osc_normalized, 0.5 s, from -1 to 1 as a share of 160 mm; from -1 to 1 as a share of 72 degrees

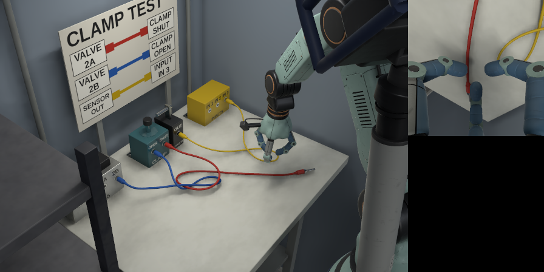R 391 -158 72, 4 0 -100, 37 -93 1, 26, tips 0 -21 132, 19 11 133, -18 10 133. Base. Camera -191 727 954, 55 -57 -62, -72 -70 0

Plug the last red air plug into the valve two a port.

[-0.197, -0.143, -0.200, 0.003, 0.026, -0.338, 0.63, 0.000, 0.000, 0.000, 0.000, 0.000, 0.000, 0.000, 0.000, 0.000, 0.000, 0.000, 0.000]
